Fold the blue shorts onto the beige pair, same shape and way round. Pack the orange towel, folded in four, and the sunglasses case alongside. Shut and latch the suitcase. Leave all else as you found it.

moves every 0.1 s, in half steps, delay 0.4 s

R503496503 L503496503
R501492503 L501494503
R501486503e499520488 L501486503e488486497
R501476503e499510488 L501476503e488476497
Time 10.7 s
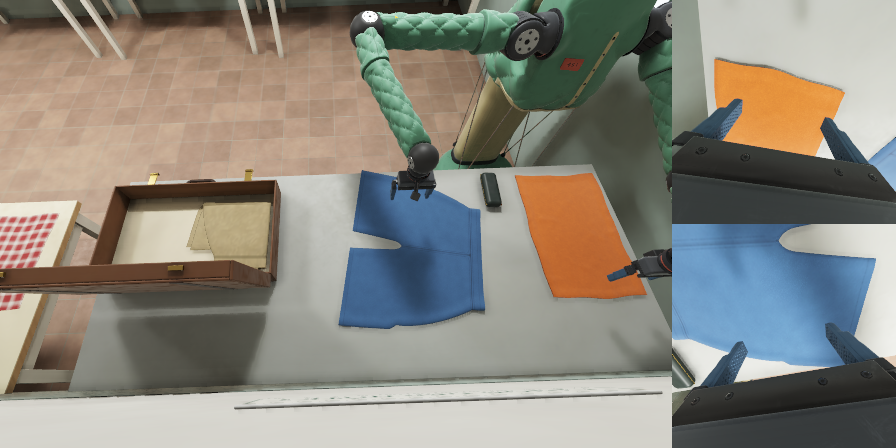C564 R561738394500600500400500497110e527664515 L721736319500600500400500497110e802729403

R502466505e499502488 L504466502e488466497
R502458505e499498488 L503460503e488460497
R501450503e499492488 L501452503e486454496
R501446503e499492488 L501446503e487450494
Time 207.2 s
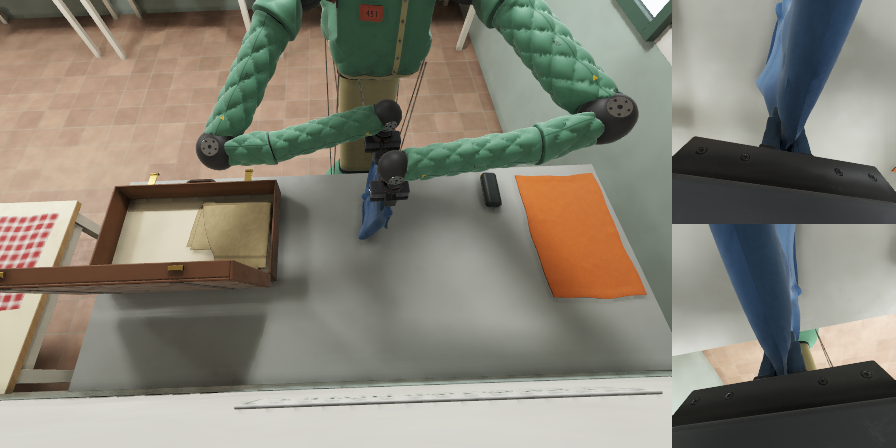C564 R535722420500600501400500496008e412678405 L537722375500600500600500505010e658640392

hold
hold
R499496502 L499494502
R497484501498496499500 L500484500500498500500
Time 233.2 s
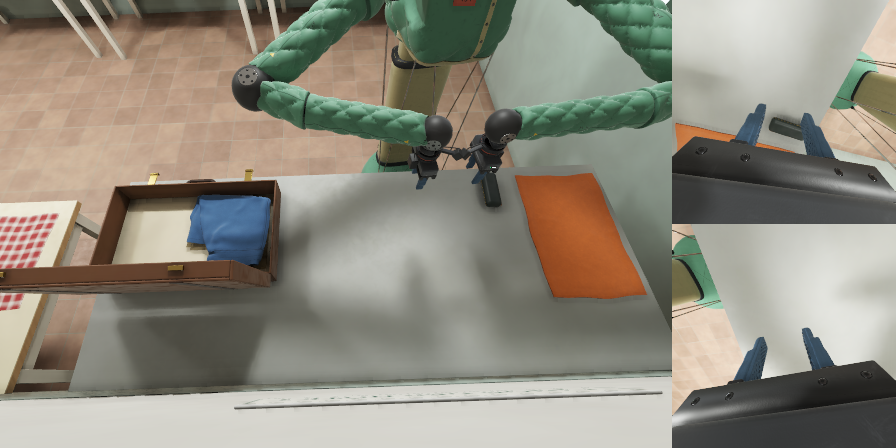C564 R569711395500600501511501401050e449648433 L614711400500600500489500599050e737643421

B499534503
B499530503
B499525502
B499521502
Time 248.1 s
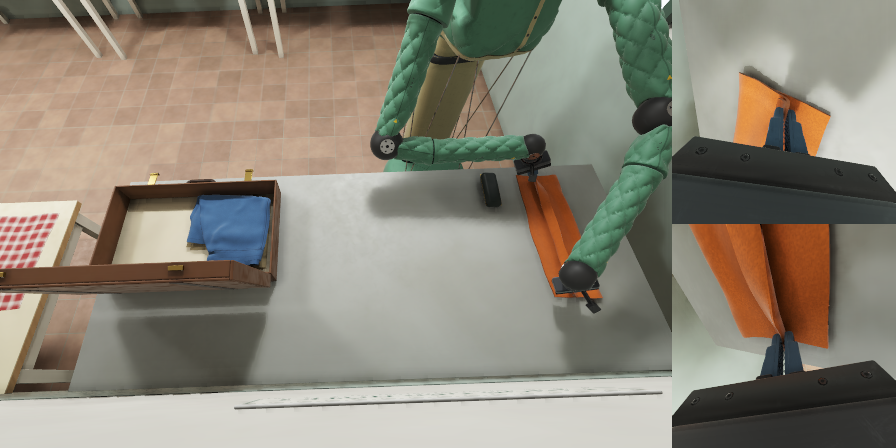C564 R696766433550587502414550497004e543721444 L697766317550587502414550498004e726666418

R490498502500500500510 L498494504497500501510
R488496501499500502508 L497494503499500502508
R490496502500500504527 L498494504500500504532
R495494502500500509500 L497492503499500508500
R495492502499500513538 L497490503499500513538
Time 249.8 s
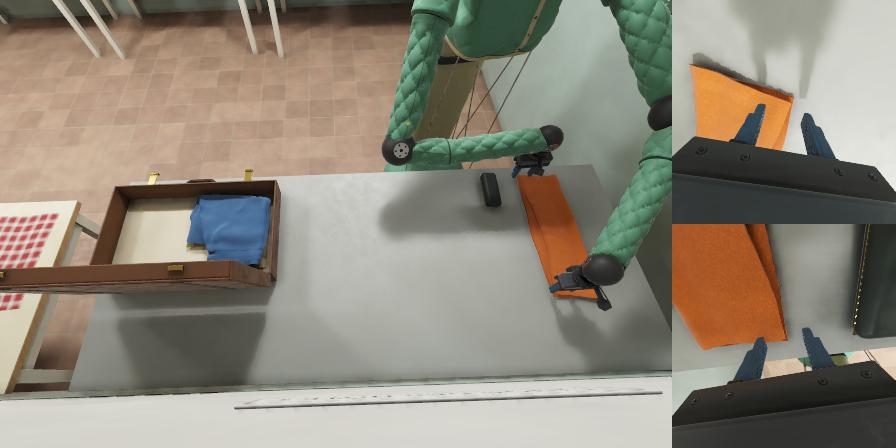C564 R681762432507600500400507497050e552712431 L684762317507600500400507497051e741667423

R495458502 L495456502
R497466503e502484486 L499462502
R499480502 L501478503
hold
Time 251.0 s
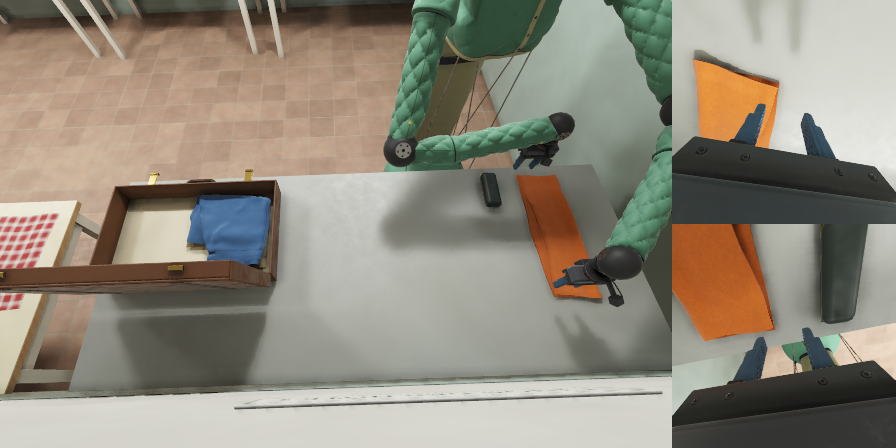C564 R676749432500600500400500497050e552707426 L680749318500600500400500501051e747663423

R486498496 L519498535500532500500
R486496496499500502503 L521500536502532501506
R486496496 L518500537502530501500
R485498495500502500504 L518500537500530500505e520498509
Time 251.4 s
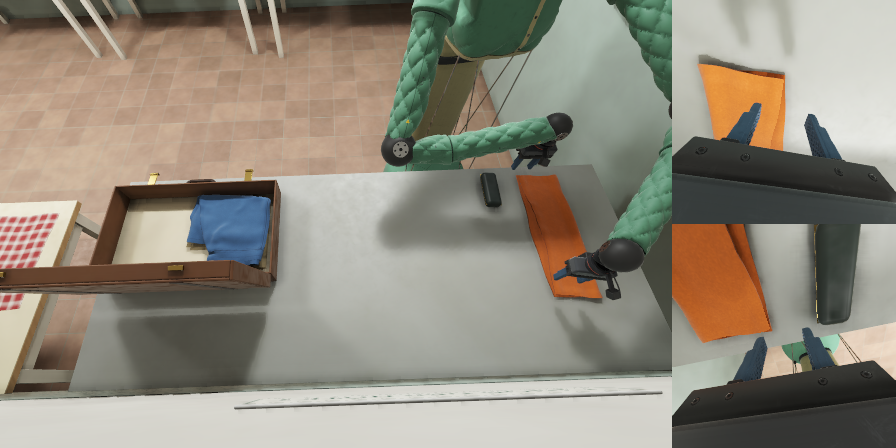C564 R674749431500600500400500498062e549707427 L684749324500600500402500521067e755662426

R483498494 L518500539500530500500
R483498494500502500504 L518498539500532500505
R485498495 L517498541500532500500
R485498495500502500503 L517498541502530501505
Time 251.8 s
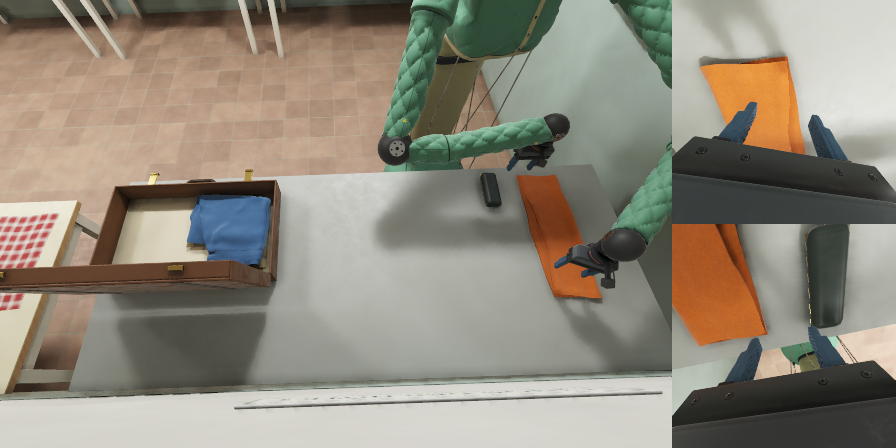C564 R671748430500600500400500499069e546706427 L688750332500600500410500543078e763662430

R483498494 L517500541502530501500
R482498492500502500503 L515502540500532500504
R482498492 L516504542500532500500
R482498492500500500503 L515502544500532500505
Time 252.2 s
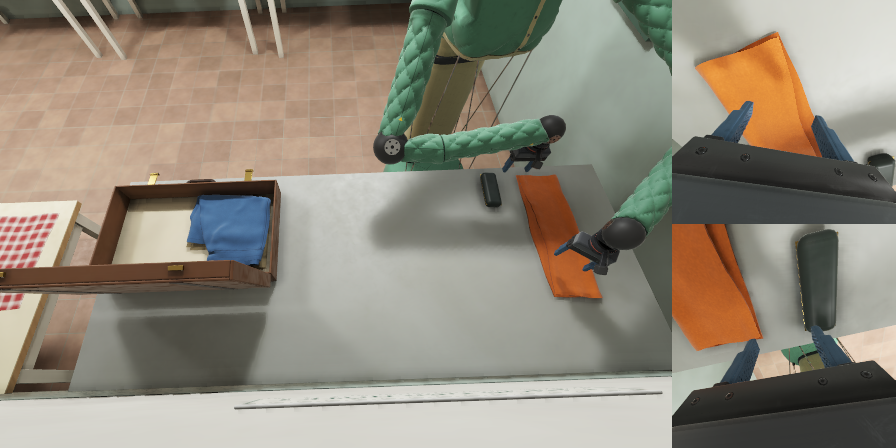C564 R667748428500600500400500500076e542705428 L692750340500600500423500563088e771661434

R480498491500502500500 L516504547500530500500e520498514
R480498491500502500503 L515506549500530500504e520496514
R480500491 L516508547500530500500
R478500490500502500503 L514508546500532500504
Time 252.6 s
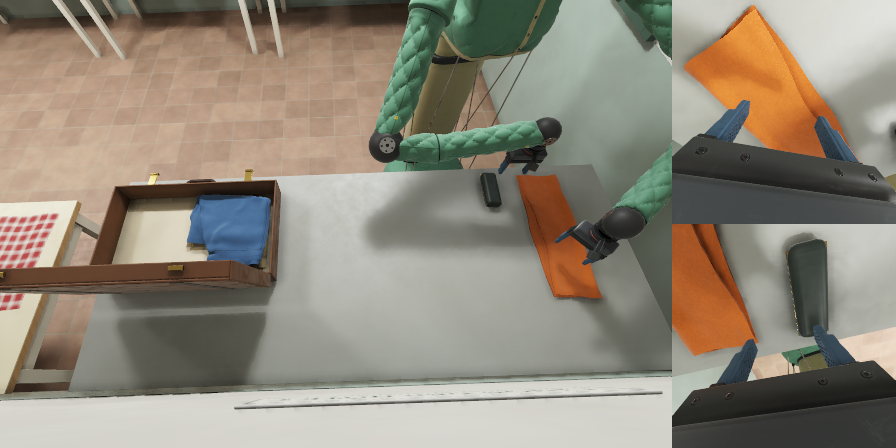C564 R663749426500600500400500501082e538704429 L696751349500600500440500580097e779660439

R478502490 L514510546502532501500
R479502488498502499503 L512512547502530501505
R479502488e483488499 L511514544500530500500
R479504488 L509516544500532500500
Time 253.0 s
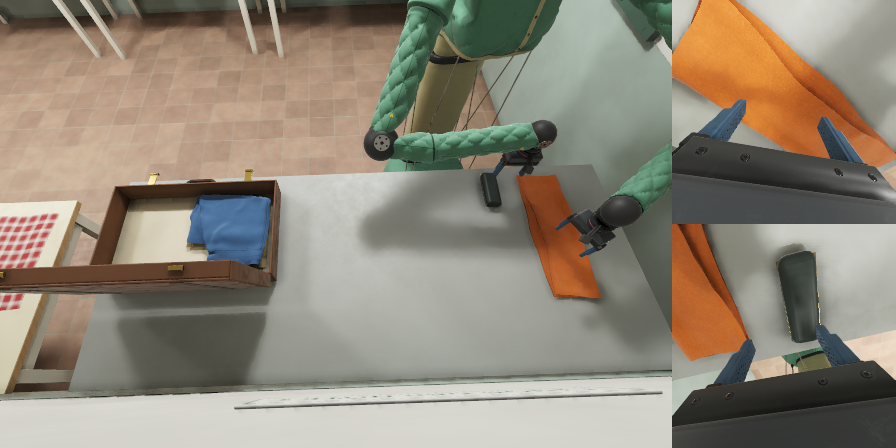C564 R659749423500600500400500503088e534703430 L700753359500600499461500592105e786659444

R481506489 L507518538500528500500
R483510490 L504522535500524500500
R485510493 L503518523500518500500
R489508495 L501514516501512498500
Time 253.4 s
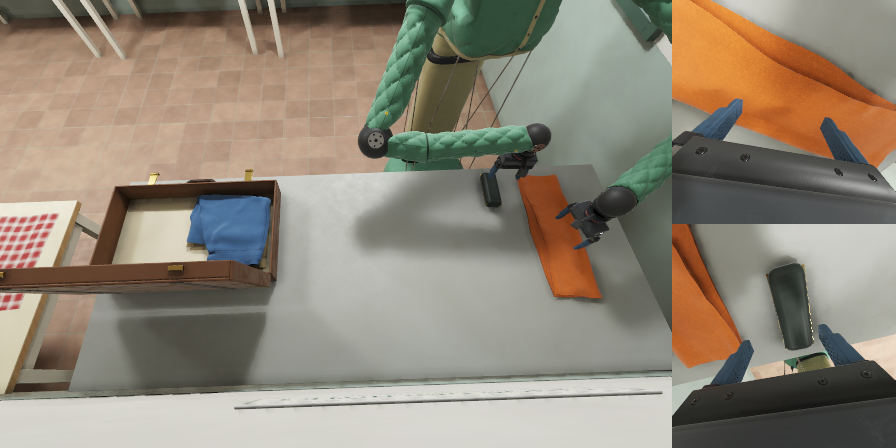C564 R654750420500600499400500504091e529700430 L702757368499600500484500599110e791659449

L500506509501506498500
L498500504500502500500
R499498502
hold
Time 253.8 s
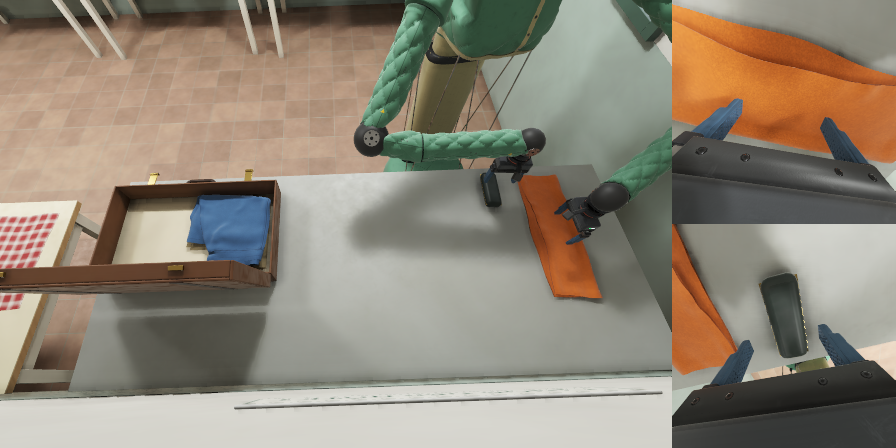C564 R652752418500600500400500504091e526700432 L703761373500600500499500600110e793661451

hold
hold
hold
R497498501
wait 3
L498502504
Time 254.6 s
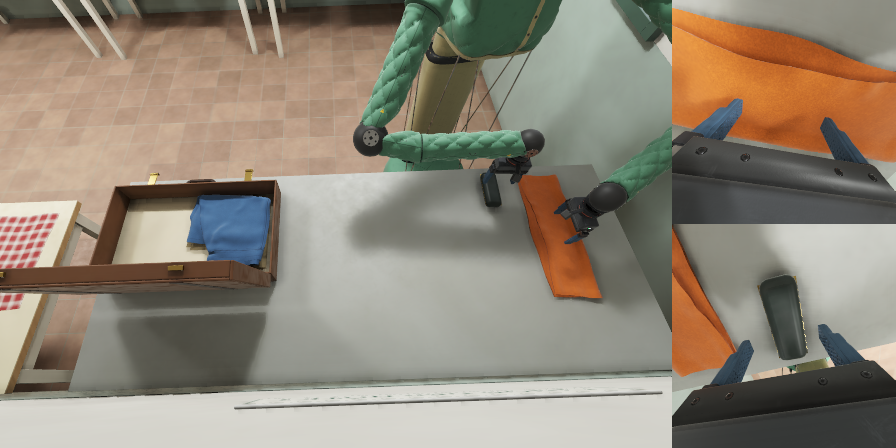C564 R651753418500600500400500504091e526700432 L703762374500600500499500600110e793661451

L501506503e489504491
L501514503
L499516502
L499520502
L500520500498500499500
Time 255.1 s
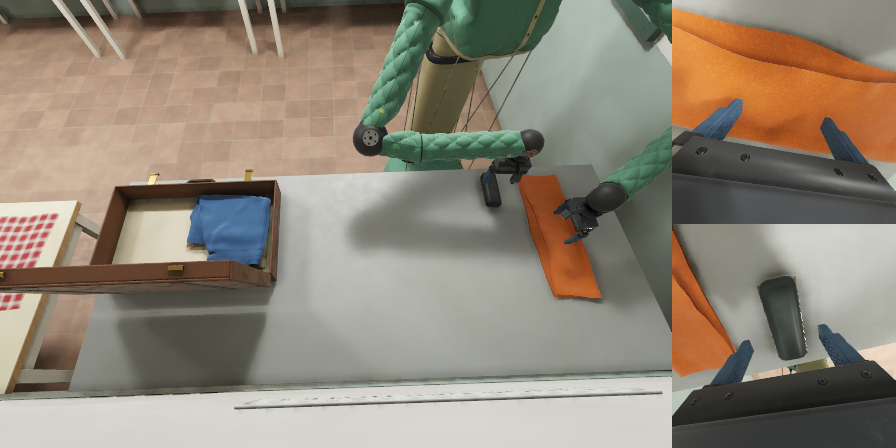C564 R651753418500600500400500504091e526700432 L703763374500600500500500600110e793661451

L499514502
L499508502
hold
hold
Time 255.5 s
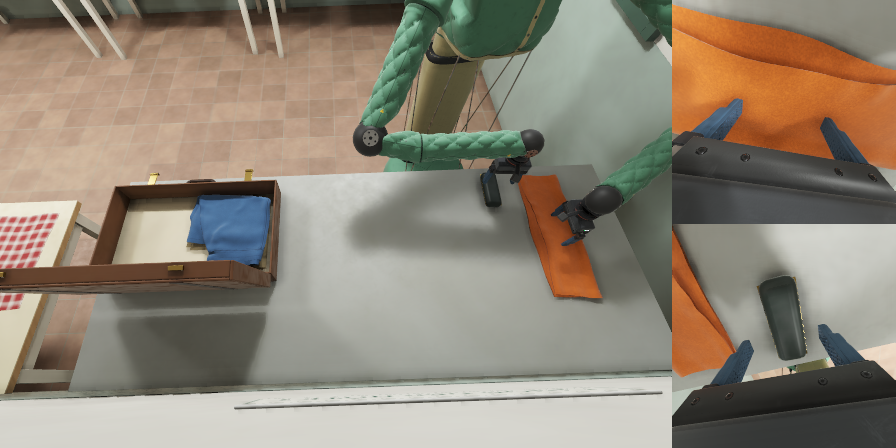C564 R651753418500600500400500504091e526700432 L703768374500600500499500600110e791663451

hold
hold
L499500502
hold
L499502502
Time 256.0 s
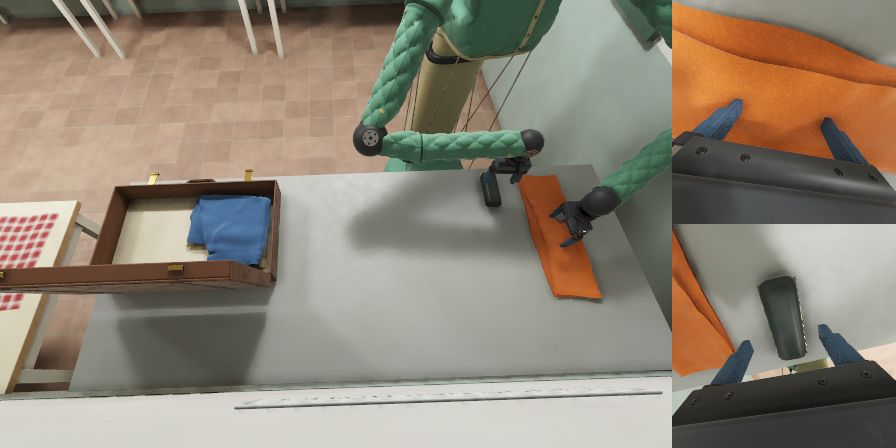C564 R651753418500600500400500504091e526700432 L703769374500600500499500600110e791664451

hold
L499502502500500500493
hold
hold
L499502502
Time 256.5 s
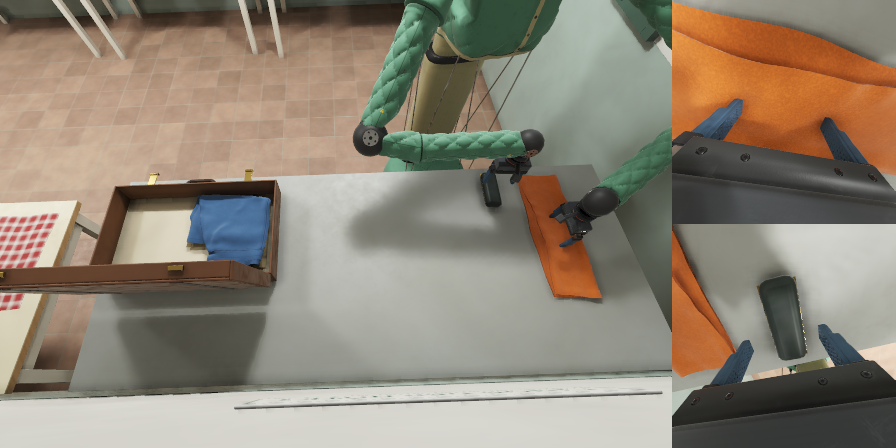C564 R651753418500600500400500504091e526700432 L703769374500600500499500600110e791664451

L499502502500500500495
hold
hold
L499504502
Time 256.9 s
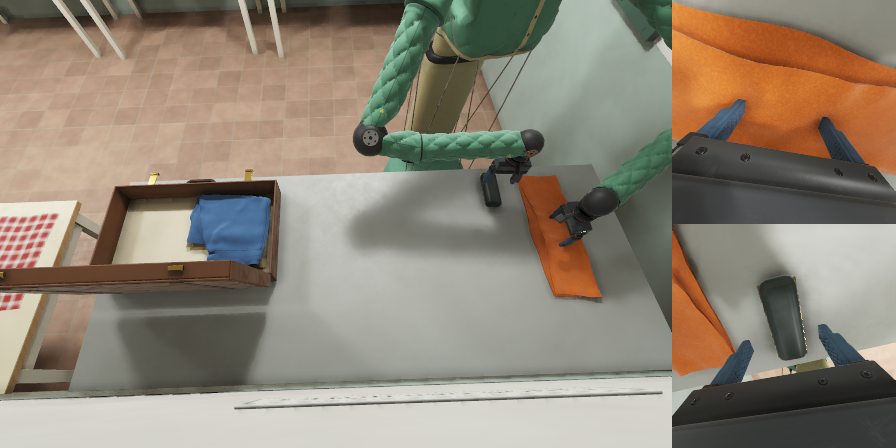C564 R651753418500600500400500504091e526700432 L703770374500600500499500600103e791664451

L499504502500500500495
L498502504
hold
hold
L499502502500500500494
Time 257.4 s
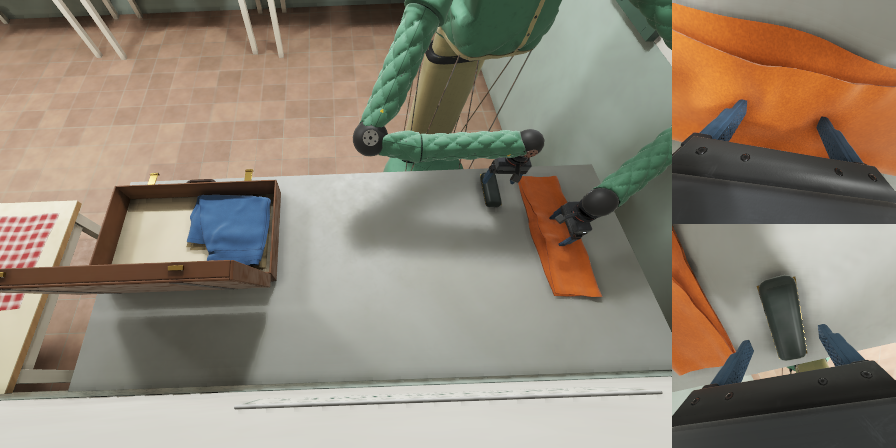C564 R651753418500600500400500504091e526700432 L703770373500600500499500600095e791664451

hold
hold
hold
L501504503500500500495
hold
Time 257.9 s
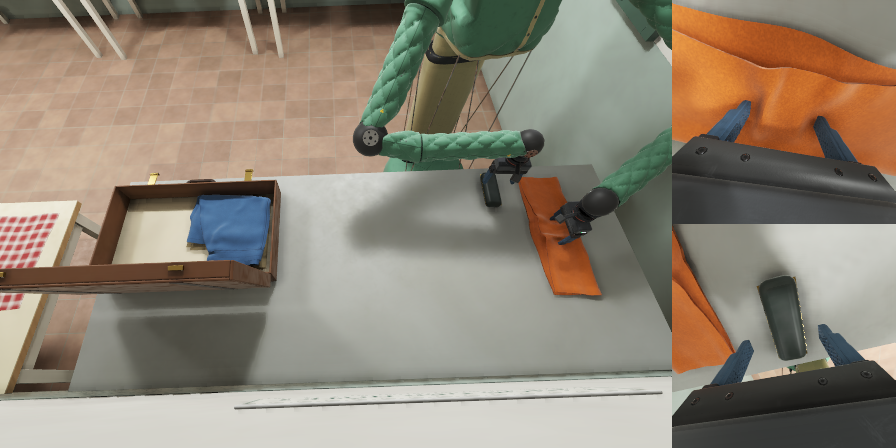C564 R651753418500600500400500504091e526700432 L703770374500600500500500600089e791664451

hold
L498502504
L498502504501500498493
hold
L501504503
hold
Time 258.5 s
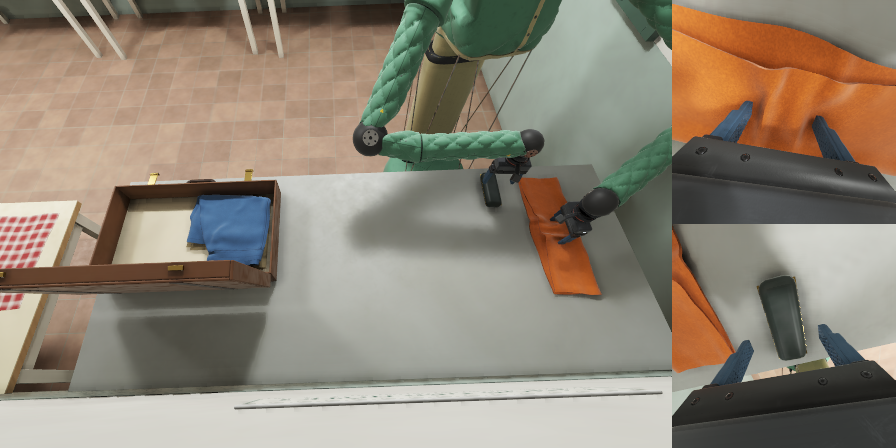C564 R651753418500600500400500504091e526700432 L703770373499600500500500600085e791664451

L501502503500500500496
hold
hold
hold
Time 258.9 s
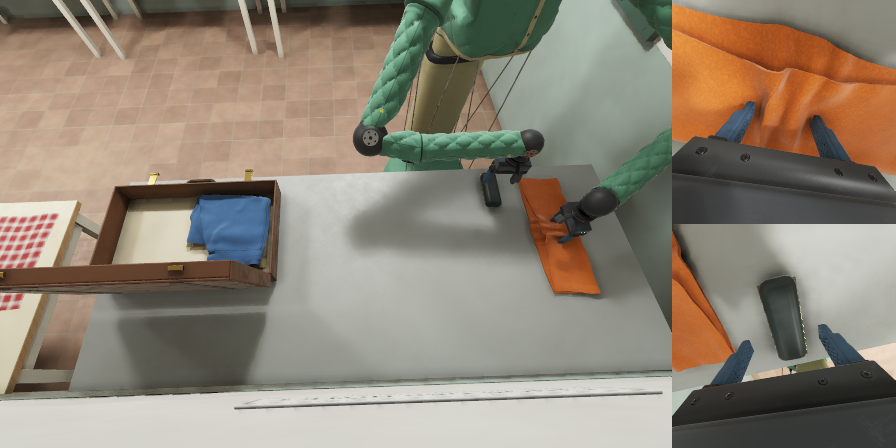C564 R651753418500600500400500504091e526700432 L703770374500600500500500600078e791664450

L501504503500500500493
hold
hold
hold
L499502502500500500495
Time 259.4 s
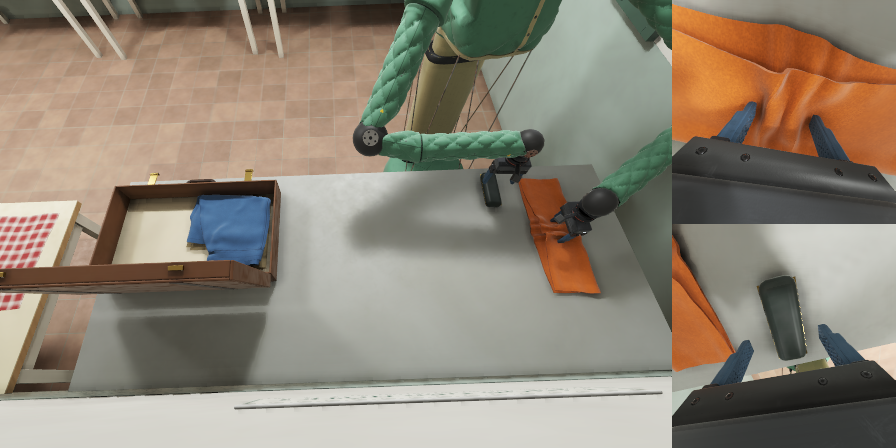C564 R651753418500600500400500504091e526700432 L703770374500600500500500600069e791664451

hold
L500504504
hold
L501502503500500500494
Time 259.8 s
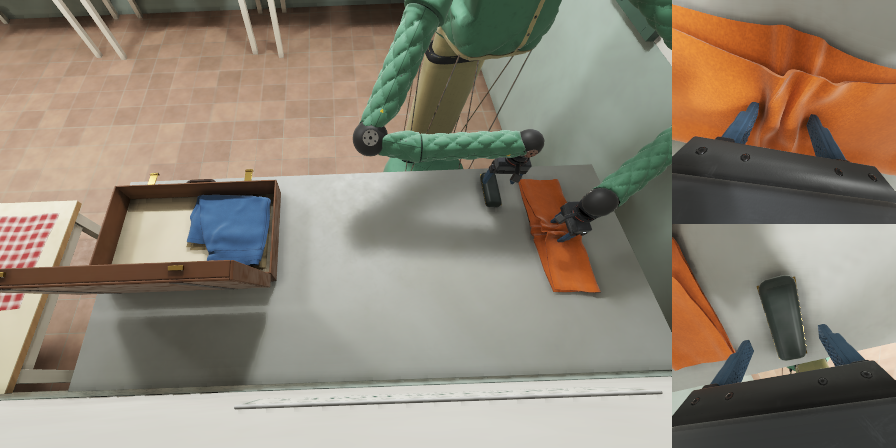C564 R651753418500600500400500504091e526700432 L703770373500600500500500600064e791664451

hold
hold
hold
L499504502500500500495
hold
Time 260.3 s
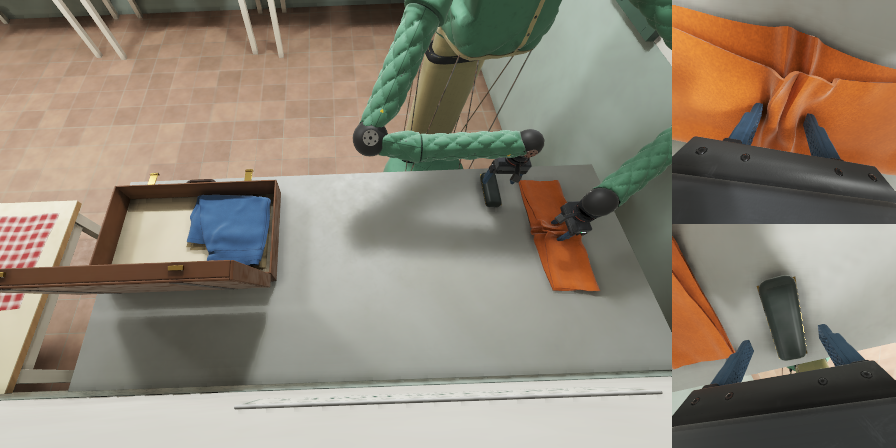C564 R651753418500600500400500504091e526700432 L703770374500600500500500600059e791664451

hold
L500502504
L500502504501500498494
hold
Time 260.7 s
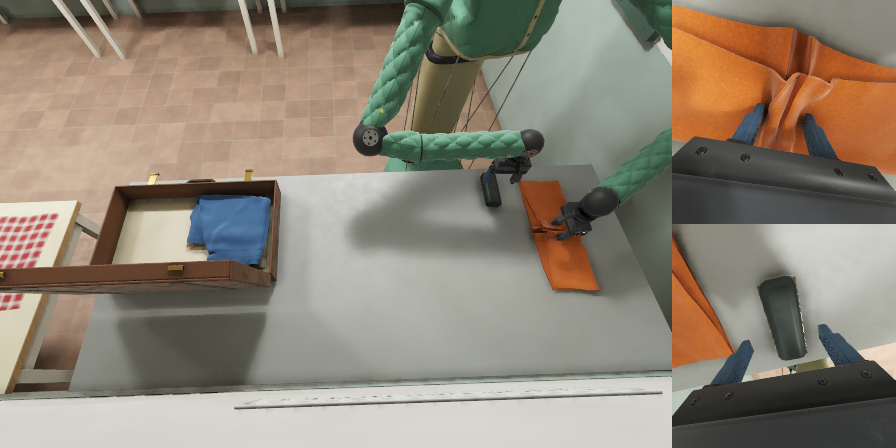C564 R651753418500600499400500504091e526700432 L703770373499600500500500600054e791664451

L499504502
hold
L499502502500500500494
hold
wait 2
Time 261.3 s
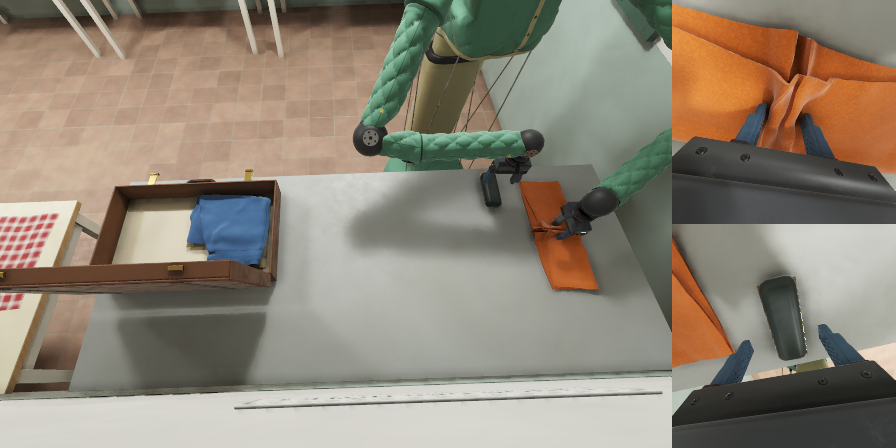C564 R651753418500600500400500504091e526700432 L703770374500600500500500600049e791664450

L498504504500500500494
hold
L501502503
hold
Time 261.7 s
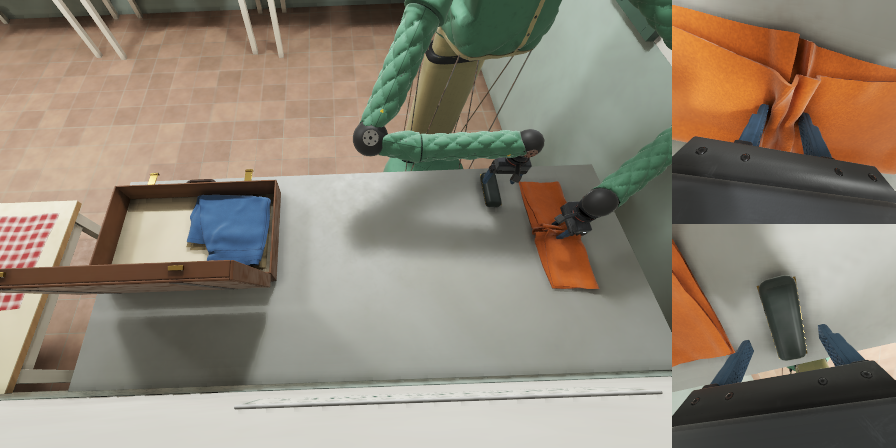C564 R651753418500600500400500504091e526700432 L703770374500600500500500600044e791664450

L499504502500498500494
hold
hold
L500502504
L500502504500500500494
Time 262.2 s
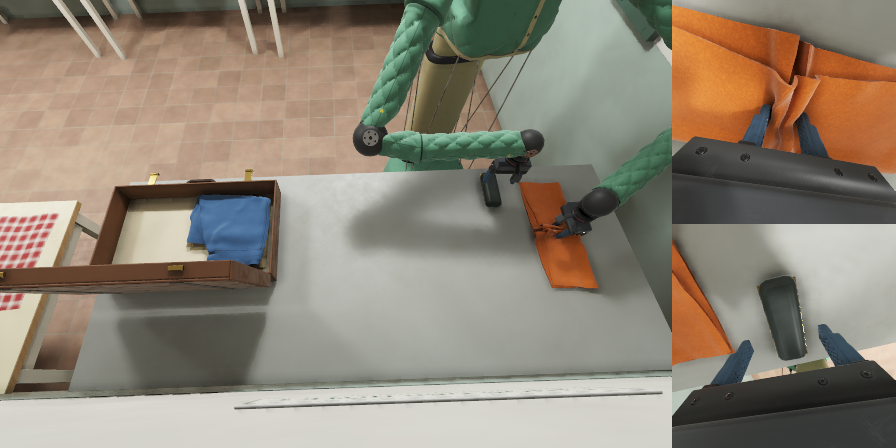C564 R651753418500600500400500504091e526700432 L703770373500600500500500600034e791665450

hold
L499504502
hold
L499502502500500500493
hold
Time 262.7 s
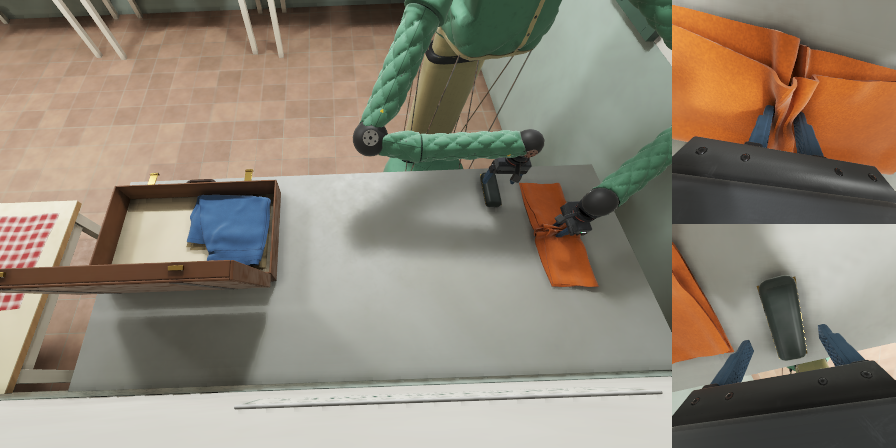C564 R651753418500600500400500504091e526700432 L703770374500600500499500600030e791664451

hold
L500504504
L500504504500500500493
hold
L499502502
hold
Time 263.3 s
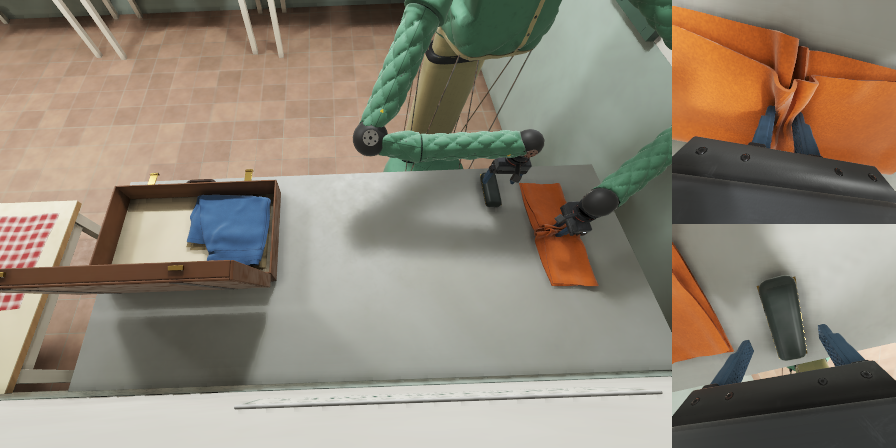C564 R651753418500600500400500504091e526700432 L703770374500600500499500600025e791665451

L499504502500500500490
L499504502500500500490
L499502502500500500496
hold
L499504502500500500491
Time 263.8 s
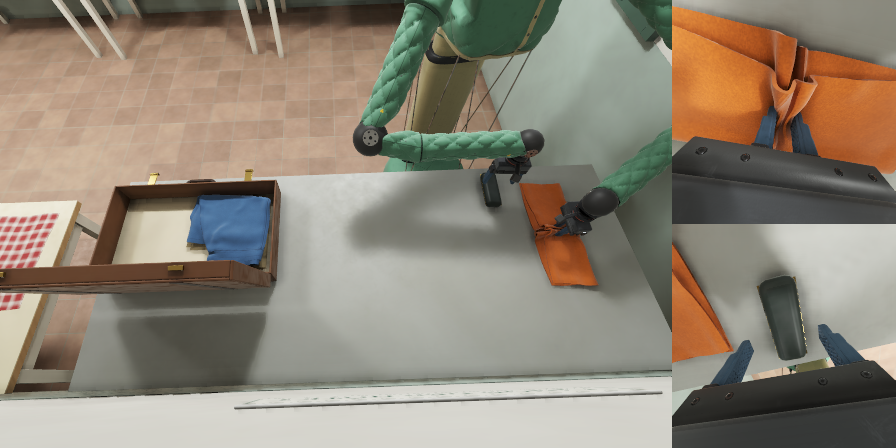C564 R651753418500600500400500504091e526700432 L703770374500600500500500600018e791665451

L500504504500500500491
hold
L499502502
L499502502500500500492
L499504502
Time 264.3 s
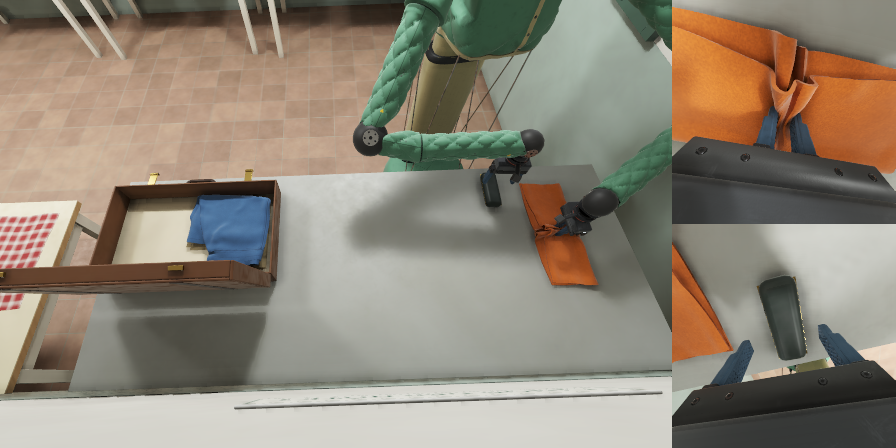C564 R651753418500600500400500504091e526700432 L703770374500600500500500600016e791665451

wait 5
L499502502
hold
hold
R498510504502502501496
R497524503502502501495
R497538503
R497546503499500502497
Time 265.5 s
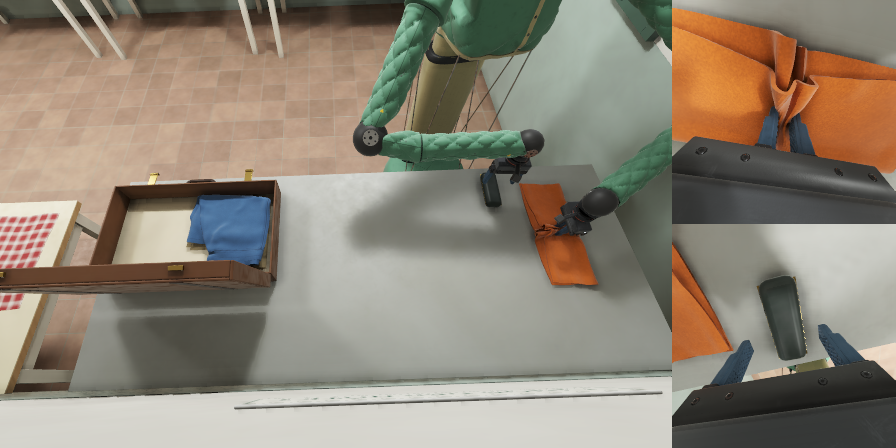C564 R651753418500600500400500504091e526700432 L703770374500600500500500600016e791665451

R497548503e506510507
R497542503
R498532504
R499524502
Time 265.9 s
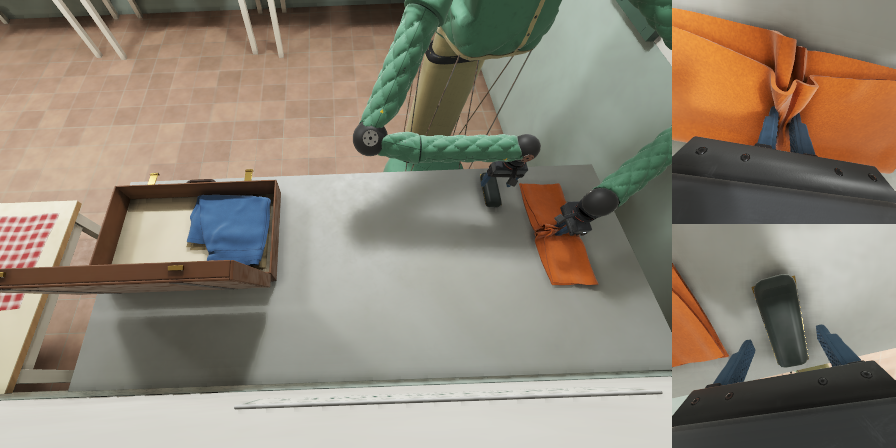C564 R651761418499600500400499504084e526703434 L703770374500600500500500600016e791665451

R499510502
R499502502501500498497
R499498502500500500497
R499498502500500500484
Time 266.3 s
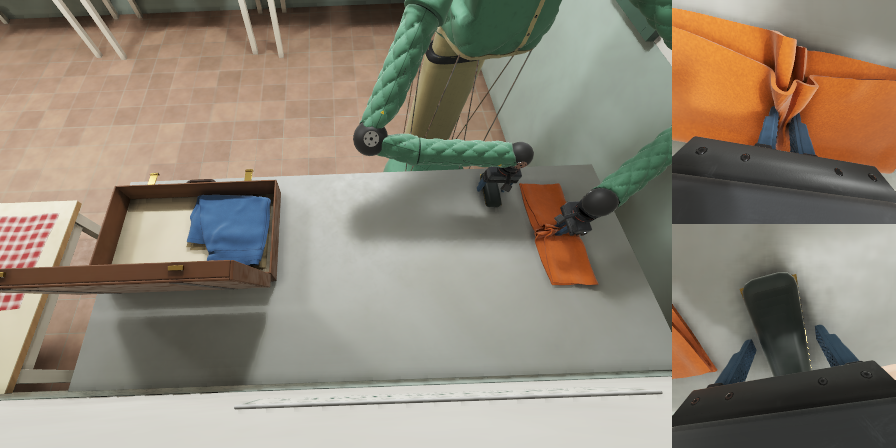C564 R650769418499600500400499505084e527705436 L703770374500600500500500600016e790664450

R499498502
hold
R499496502500500500484
hold
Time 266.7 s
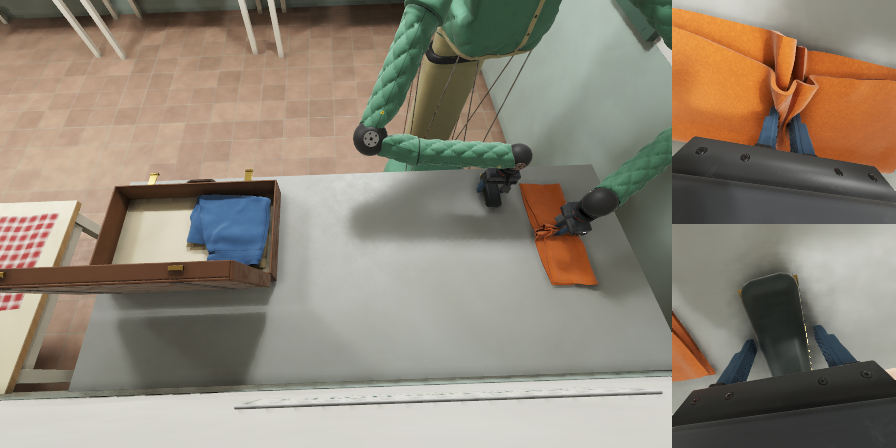C564 R650769419499600501400499505066e527705436 L703770374500600500500500600016e790664450

hold
R499498502
R499498502498500499490
hold
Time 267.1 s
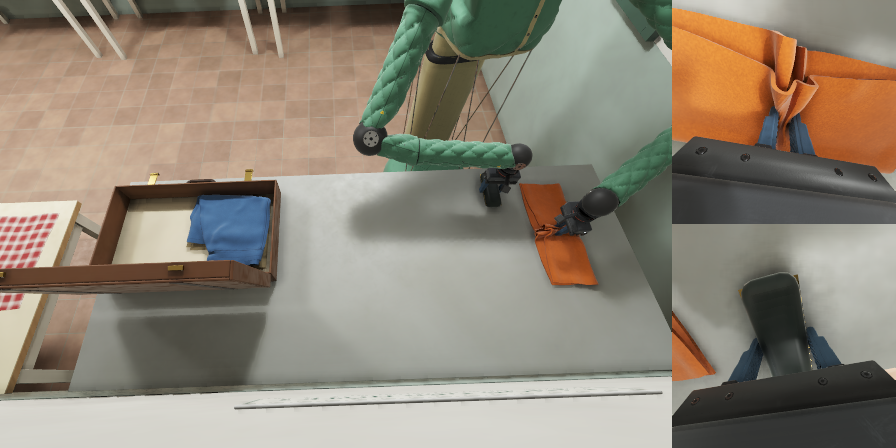C564 R650769419499600501400499505060e526705436 L703770374500600500500500600016e790664450

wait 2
R499492502500498500500 L501494503
R499484502 L499482502
R499476502 L499466502
R497468501 L498452504
R497460501 L498442504
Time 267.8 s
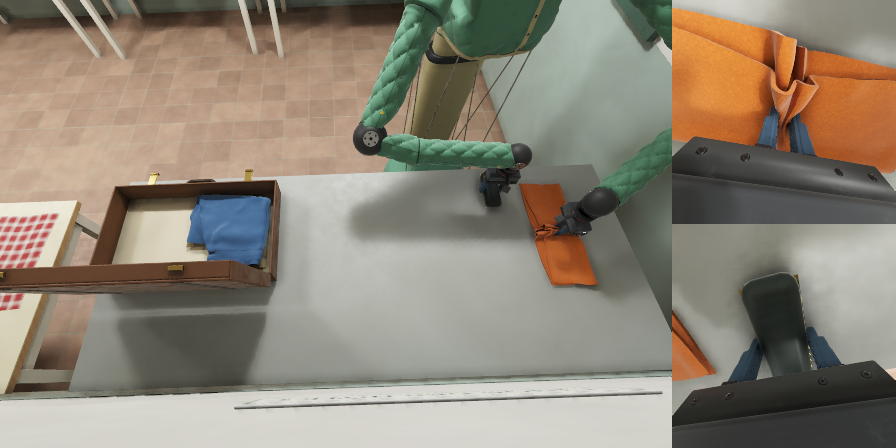C564 R650769419500600500400500504060e526705436 L703769374500600500500500600016e791664451

R497458503 L497440501
R495458502e499482484 L496438500e502474490
R494456499500498500500 L496436500e502472490
R492454499 L496438500500498500500e501476492
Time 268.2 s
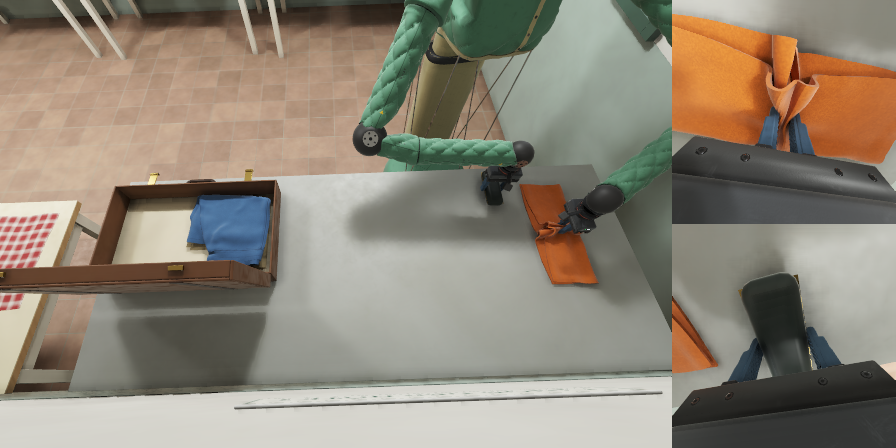C564 R650764418500600500400500504060e525703435 L703762374500600500500500600015e793660451

R489454499 L495436498
R480452500500498500500 L492434499
R472452498 L493434497
R465452495500498500500 L491436496
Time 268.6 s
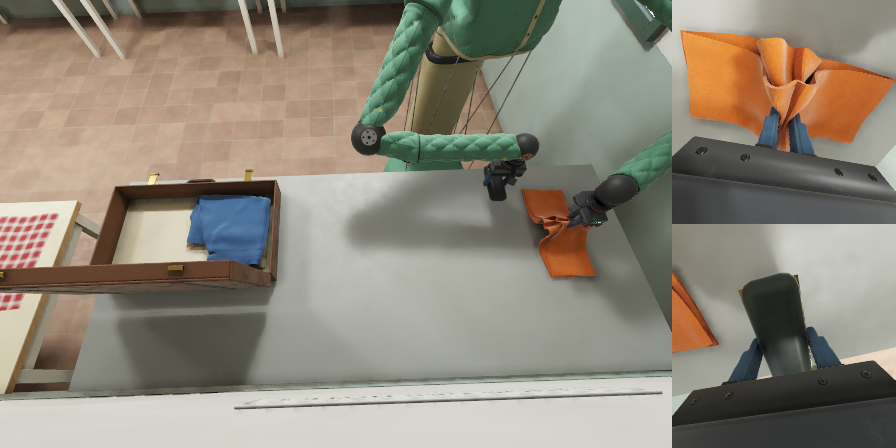C564 R649755418500600500400500503060e524699432 L703749373500600500500500600015e796654451

R459450494 L488434492
R457454494500498500500 L488438492e489476482
R457456494 L485444493e487476481
R457460494500498500500 L484448493500498500500
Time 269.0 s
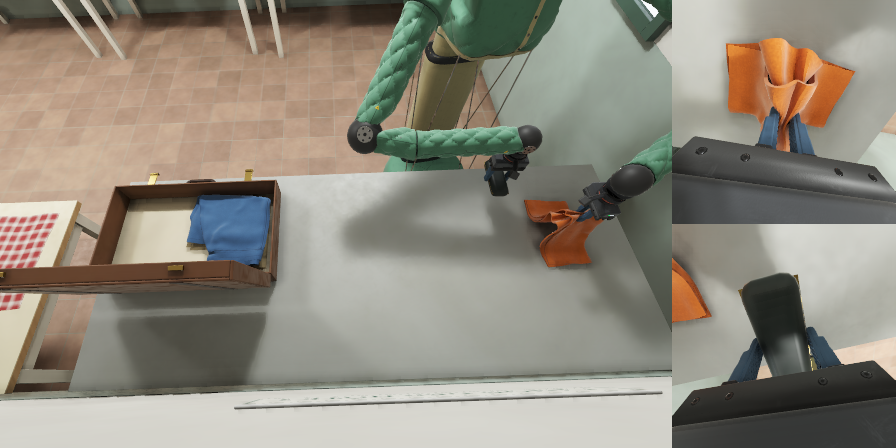C564 R645745418500600500400500502060e519694432 L701735372500600500499500600015e797648450

R455460493500496500500 L482448492
R455462493 L478450490500498500500
R453462492500496500500 L472450489500496500500
R449464492e461460509 L469454490500496500500
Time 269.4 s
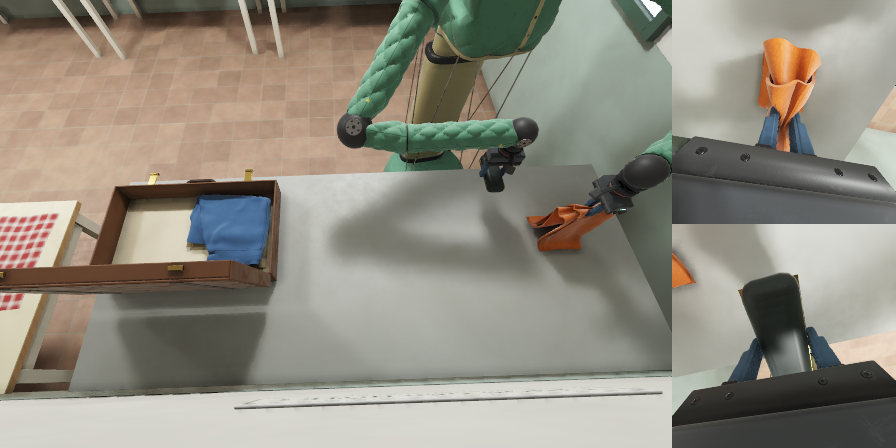C564 R635735416500600500400500500060e509687433 L698722370500600500499500600015e796642447

R447464491499496502500 L466454487
R448466489 L465456486500498500500e468486470
R448468489500498500500 L462460487500496500500e466486469
R447472491500496500500 L462466487e460490467
